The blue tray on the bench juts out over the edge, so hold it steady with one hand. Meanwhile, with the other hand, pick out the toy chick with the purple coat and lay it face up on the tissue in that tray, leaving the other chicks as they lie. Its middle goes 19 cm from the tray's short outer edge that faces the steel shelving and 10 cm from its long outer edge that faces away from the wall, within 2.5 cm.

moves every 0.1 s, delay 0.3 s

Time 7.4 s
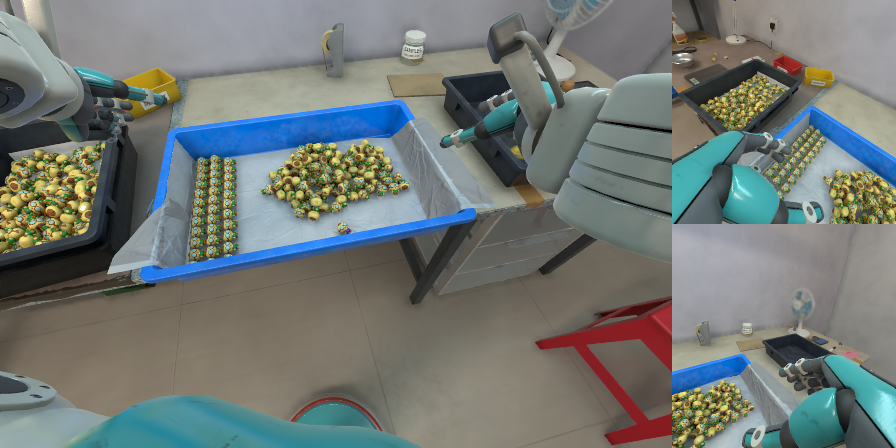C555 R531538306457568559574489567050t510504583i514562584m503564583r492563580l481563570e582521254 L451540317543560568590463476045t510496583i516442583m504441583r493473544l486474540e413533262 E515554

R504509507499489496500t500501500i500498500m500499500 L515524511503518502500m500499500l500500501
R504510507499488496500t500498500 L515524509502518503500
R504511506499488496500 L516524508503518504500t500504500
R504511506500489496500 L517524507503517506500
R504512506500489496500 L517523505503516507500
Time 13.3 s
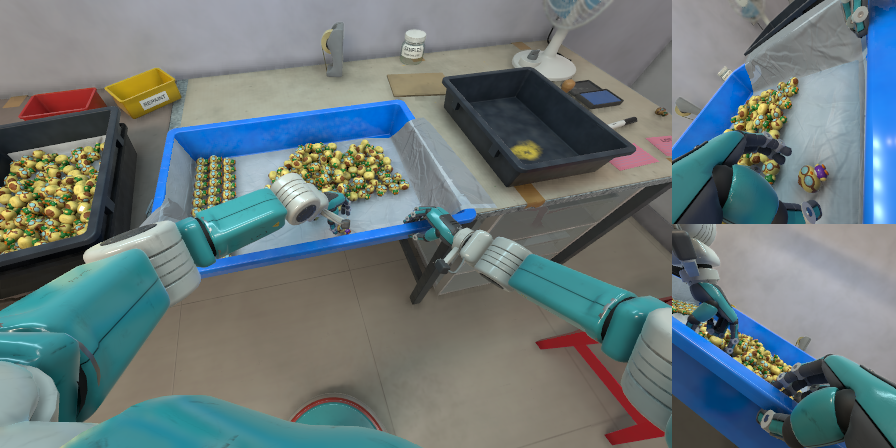C556 R533610322444576533481450584013t510518582i514542583m503541583r491540581l481540573e568563254 L501618332520598493458502409040t510494582i515444582m504444582r493473544l485474540e449570280 E515554

L502511502501502500500
Rt502514496r500498499l500498499 L501511500500502500500t500496500i500502500m500502500
L500509499t501490499i500505500m500504499r500500499l501500499
L500506498t500497500i500502500m500501500l501500500
Lt500501500m500501500r501500500
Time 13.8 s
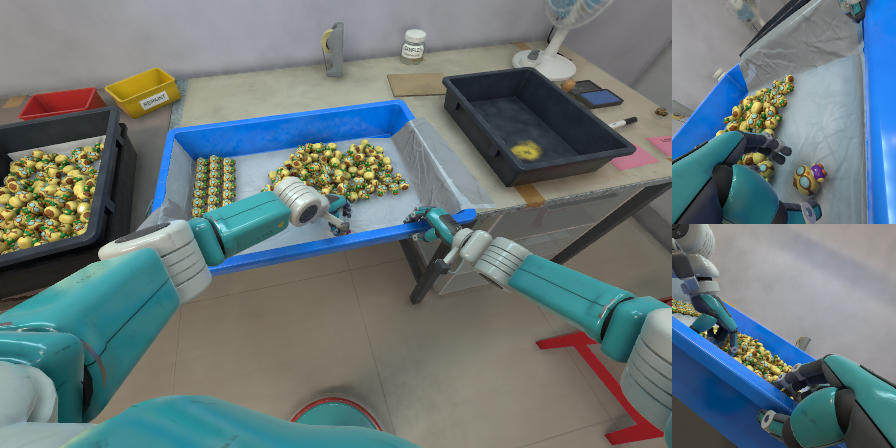C556 R533610322444576533481450584013t510518582i514542583m502541582r492539580l481540572e568563254 L501622333520598493455503411040t510494582i515444582m504444582r493473544l485474540e453570281 E515554

L500500497m500500501r500500501
hold
Lt500495500i500505500m500505500
Lt500495500m500505500
Lt500495500i500505500m500505500r500500499
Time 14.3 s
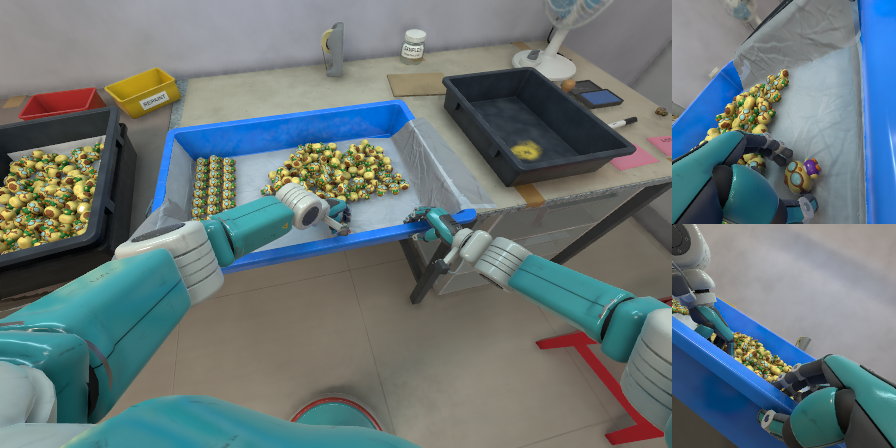C556 R533610322444576533481450584013t510518582i514542583m502541582r492540580l481540572e568563254 L501626334520598493454503411034t510490582i516447582m504447582r494473544l486474540e456570281 E515554

Lt500496500i500504500m500505500
Lt500496500i500504500m500505500
Lt500501500i500499500m500505500
Lm500505500
hold
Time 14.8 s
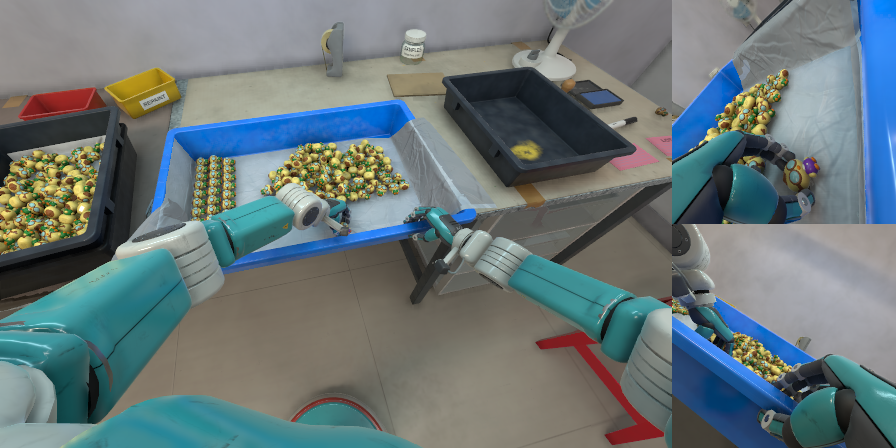C556 R533610322444576533481450584013t510518582i514542583m502541582r492540580l481540572e568563254 L501626334520598493454503411024t510486582i516452582m504453583r493473544l486474540e456571281 E515554

Lt500493499i500503500m500502499l500500499
Lt500490499i500504500r500500498l500500498
L500495497
L500490497i499504499m500504498r500500498l500500498
L500484498t501492498i499505499m500506498r500500498
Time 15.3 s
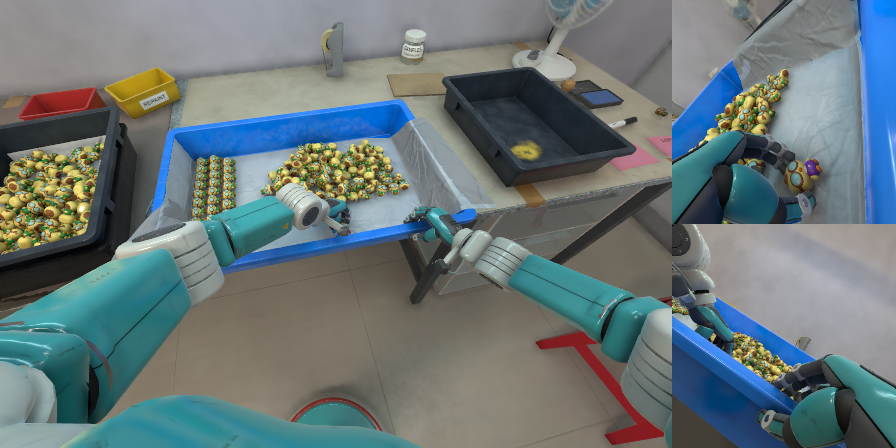C556 R533610322444576533481450584013t510518582i514542583m502541582r492540580l481540572e568563254 L501626334520598493454503411023t510487582i516452583m504458583r493473543l486474539e456571281 E515554

L500480498t501491498i499506499l500500498
L499479497r500500498
L500481497
L500487498r500500498l500499499
L500494498
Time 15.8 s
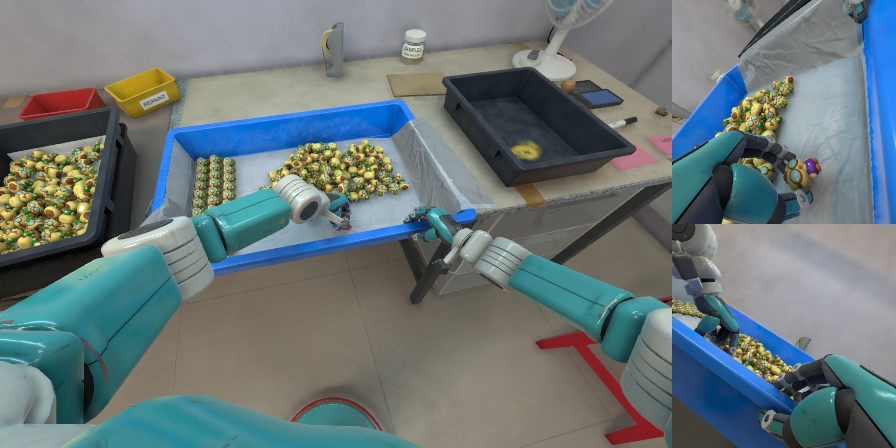C556 R533610322444576533481450584013t510518582i514542583m502541582r492540580l481540572e568563254 L501620334520598493454503411020t510484582i515453583m504457583r493474540l486474537e453569282 E515554

hold
Lt502490498r500499499l500499499
Lt502489497
hold
Lt501489497r500499499
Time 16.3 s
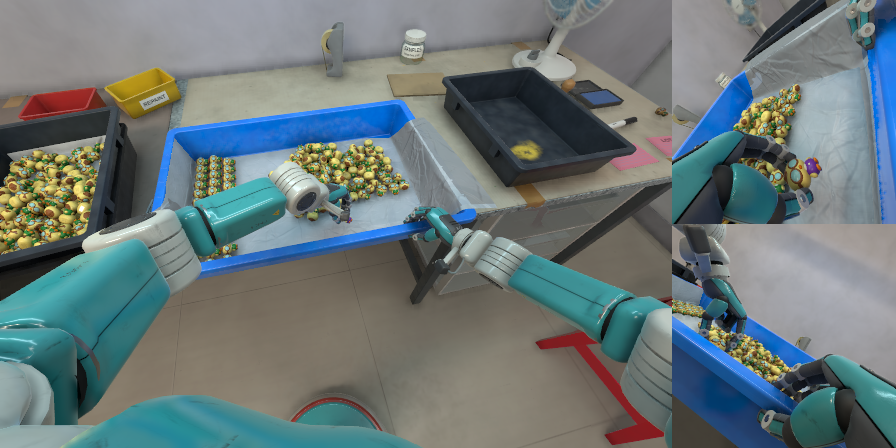C556 R533610322444576533481450584013t510518582i514542583m502541582r492540580l481540572e568563254 L501615334520598493454503411019t510485582i515453583m505457583r493474538l486473535e450567282 E515554

L501498497
hold
Lt500489497i499507498
Lm499505498
Rm500497499l501498500
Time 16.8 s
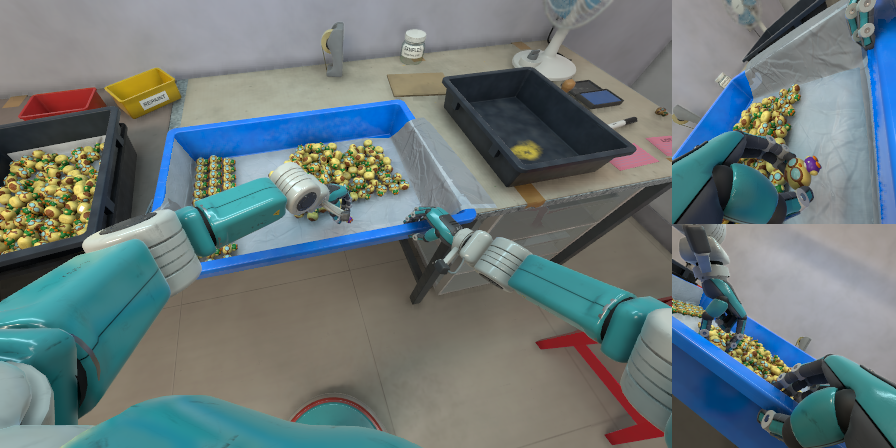C556 R533610322444576533481450584013t510518582i514542583m502541582r492540580l481540572e568563254 L501615334520598493454503411019t511484582i515453583m505457583r494472537l485472534e450567282 E515554

L499499497t501488497m500506497
L493496497500499500500
L485493496500497500500
L473491495500493500500i500507498
L463490494500491500500
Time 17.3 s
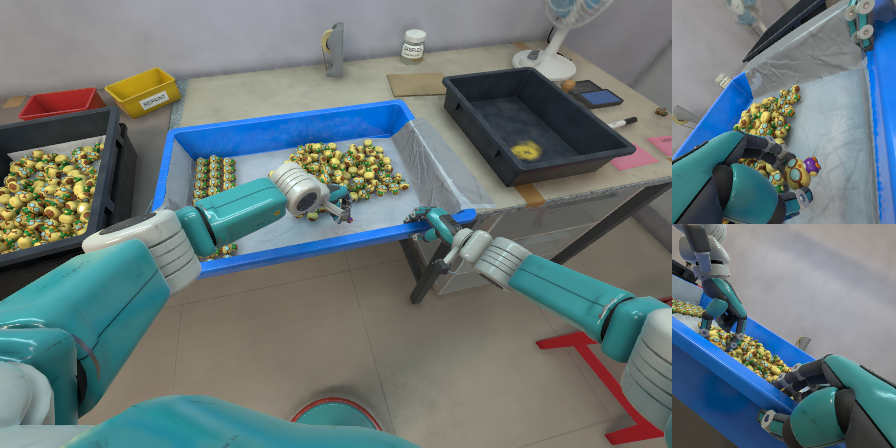C556 R533610322444576533481450584013t510518582i514542583m502541583r492540580l481540572e568563254 L501615334520598493454503411019t510484582i515453583m504458583r494472537l485472534e450568282 E515554

L455493493500489500500t500487496
L451498492500488500500t501486496m499506498e470496483
L449501492500487500500
L450503493501487500500
L456512494501489500500
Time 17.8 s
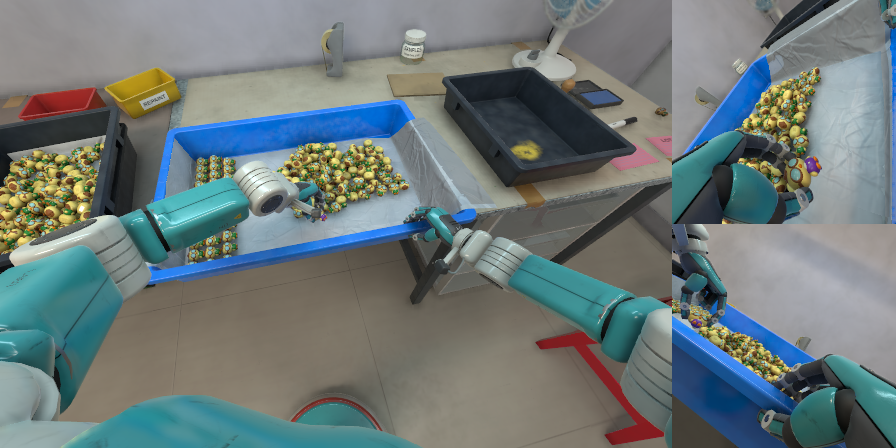C556 R533610322444576533481450584013t510518582i514542583m502541583r492540580l481540572e568563254 L486611332521598495466503406019t510484582i516454582m505458582r494472537l485472534e436565278 E515554

L466522495500492500500
L479526496
L491524497500498501500
L497518497
L499511498t501489497m500504498
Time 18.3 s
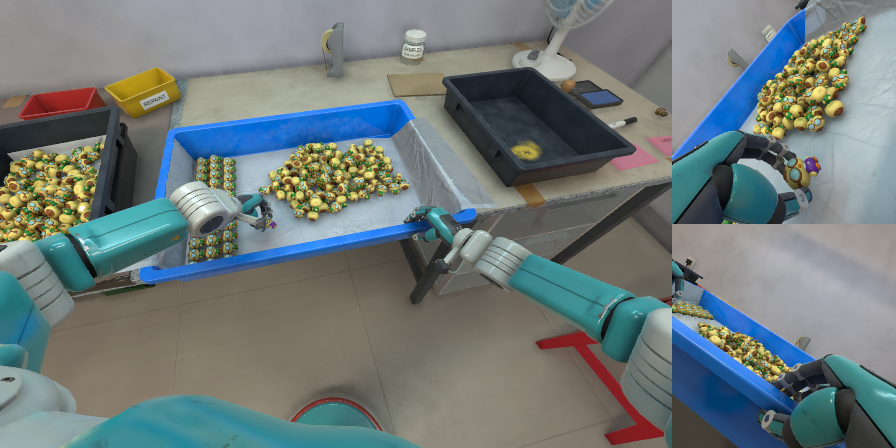C556 R533610322444576533481450584013t509518582i514542583m502541583r492540580l481540572e569563254 L462617329522598500486503401018t510483582i516453582m504458582r494472537l485472534e425563269 E515554

L500505498t500496499i499502499m500502499
Lt500501500i500499500m500499500
Lt500503500i500497500m500497500
Lt500504500i500495500m500495500
Lt500507500i500493500m500490500r500501502l500500501
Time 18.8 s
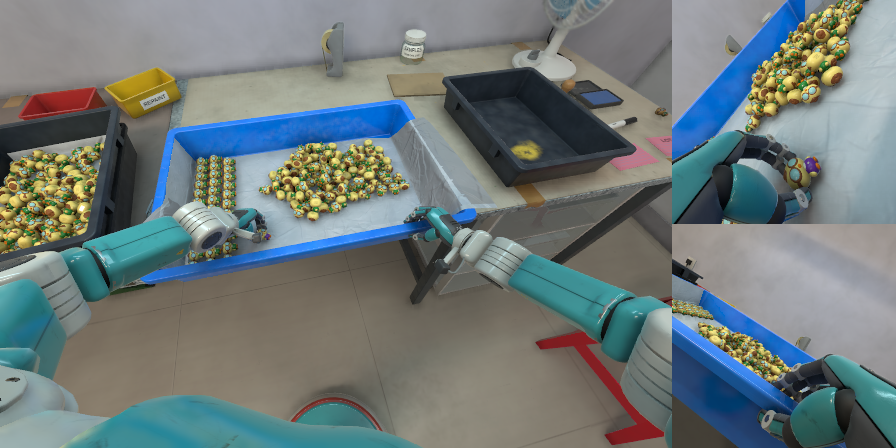C556 R533610322444576533481450584013t510518582i514542583m502541583r492540580l481540572e568563254 L459625329521598500488503401019t510484582i516453582m504458582r494472537l485472534e427566269 E515554

Lt500505500i500497500r500501504l500501503
Lr500501503l500501502
Rt502511497i500493498m501498500l500498499 Ll501501503
Rt501504499i500497499m500499500r500499500l500499500 L501495498r500500503l501501503
Rt500499500i500501500m500501500r500501500l500501500 L501491498r500500503l501501502
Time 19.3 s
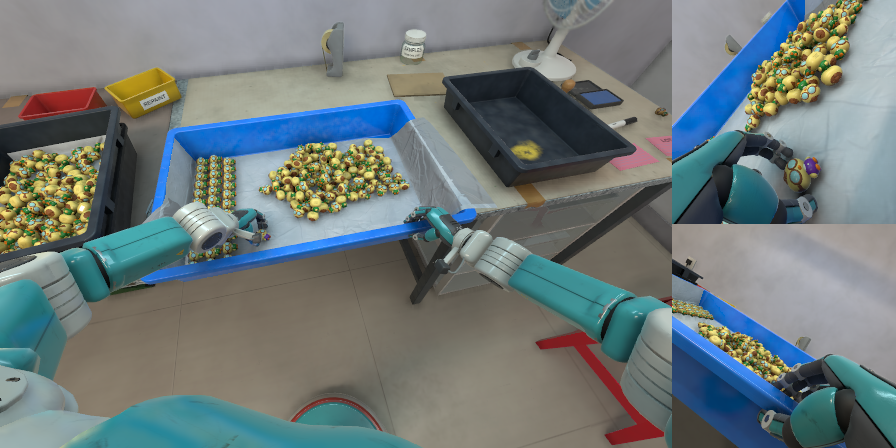C556 R533610322444576533481450584013t510518582i514542583m502541583r492540580l481540572e568563254 L459626329521598500488503401034t509491582i516446582m504448583r494473539l485472535e427566269 E515554

Rt500497500i500503500m499503500r500503500l500503500 L500488498
Rt500496500i500505500m500505500r500504500l501503500 L500486498r500500501l500500501
Rt500486500i500515499m500513500r500515500l501516500 L501482498
Rt500489500i500513500m500513500l499515500 L501478497
Ri500508500r500511499l500512499 L500476496
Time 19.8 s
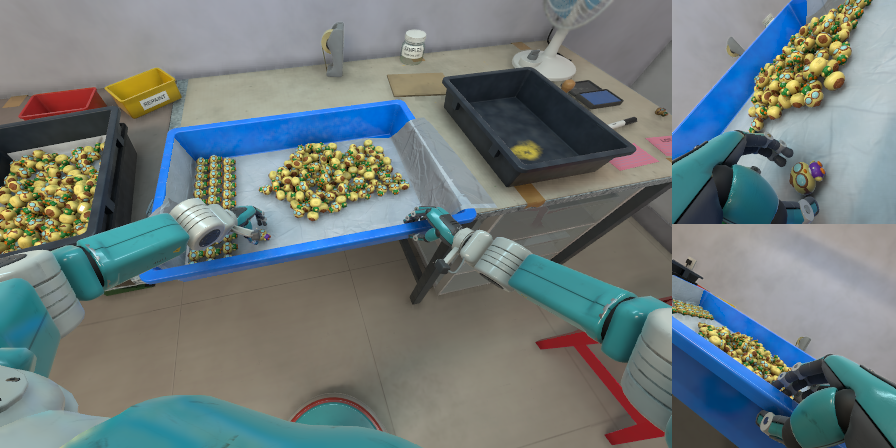C556 R533610322444576533481450584017t509516582i514544583m502542583r491541581l481541572e568563254 L459623329521598500488503401035t509492582i516447582m504446583r494473543l486474539e426565269 E515554

Rt501498500 L500476495
R501495496m501501500 L500476494
R503490494l501501500 L500475494
R505485491 L500475493
R507481489 L500476492
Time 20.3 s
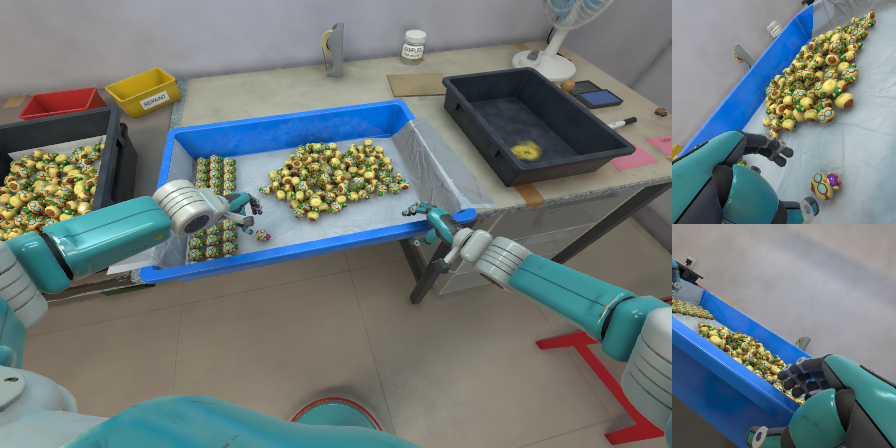C556 R533610322444577532481450585043t509504582i514557583m502557583r491557580l481558572e569563254 L459612328521598500488503401035t509492582i516447582m504446583r494473543l486474540e421559268 E515554

R507480488 L500477493
R507481489 L500479494
R506485491 L500484495
R504489493 L500489496
R501494495 L500494497
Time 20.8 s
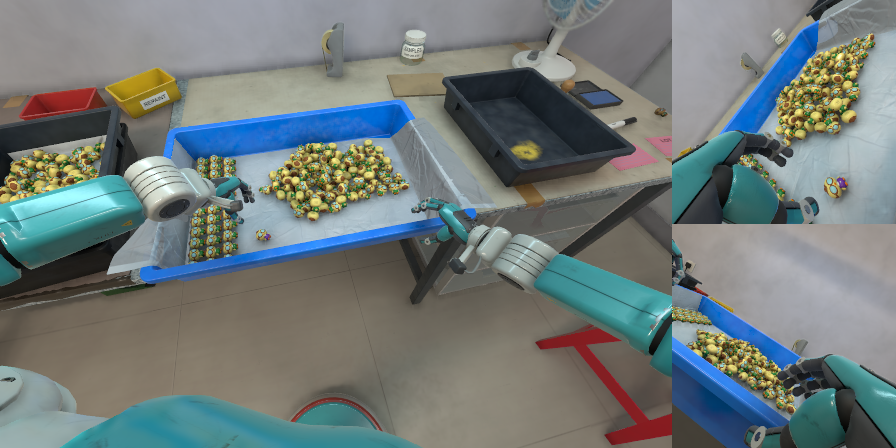C556 R536602319445577533481450585043t510504582i514557583m503557583r491557580l482559572e576559250 L458599325521598500488503401035t509492582i516447582m504446583r494473543l486474540e417551266 E515554

hold
R500499499
hold
hold
hold
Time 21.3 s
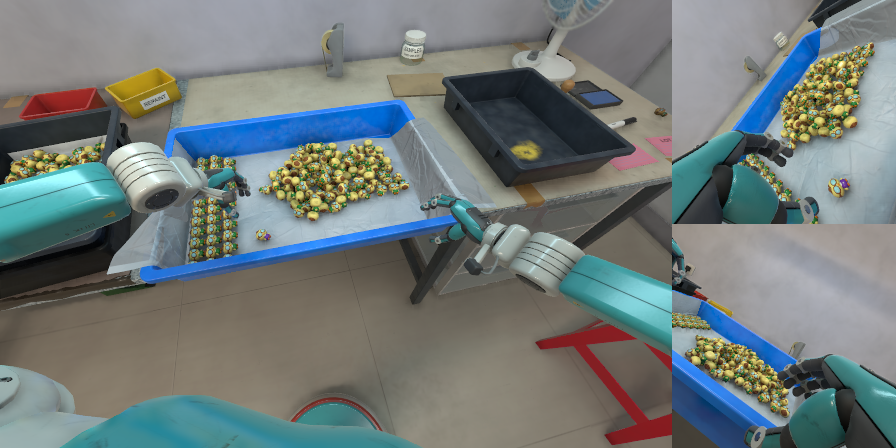C555 R539592318444576533481450585043t510504582i514557583m503557583r491557580l482559572e581551248 L460589326521598500488503401035t509492582i516447582m504446583r494473543l486474540e417543267 E515554

hold
hold
hold
hold
hold
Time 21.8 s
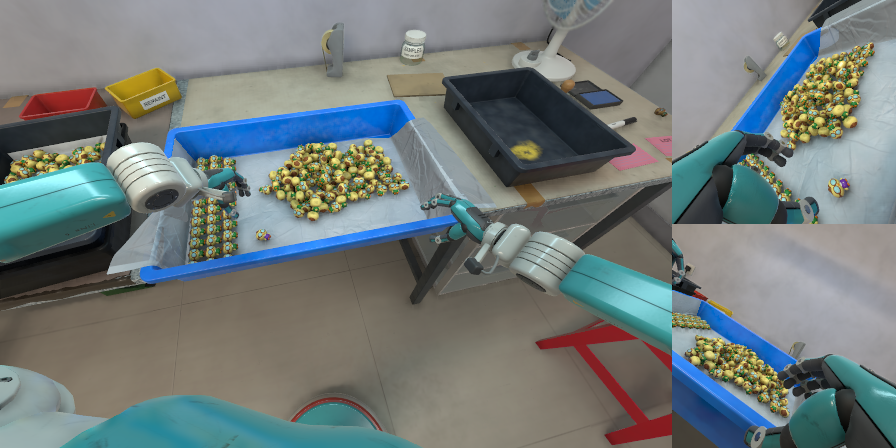C556 R538598316444577532481450585043t510504582i514557583m503557583r491557580l482559572e579556247 L458594324521598500488503401035t509492582i516447582m504446583r494473543l486474540e415548265 E515554

hold
hold
hold
hold
hold
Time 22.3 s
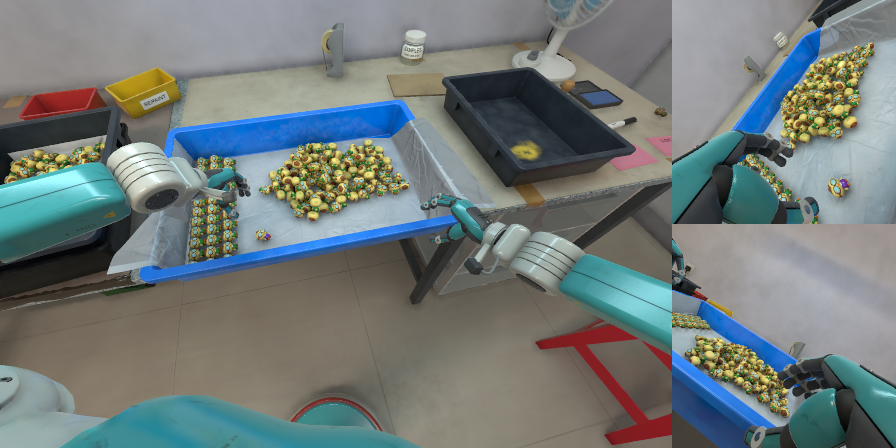C556 R538598316444577532481450585043t510504582i514557583m503557583r491557580l482559572e579556247 L458594324521598500488503401035t509492582i516447582m504446583r494473543l486474540e415548265 E515554

done
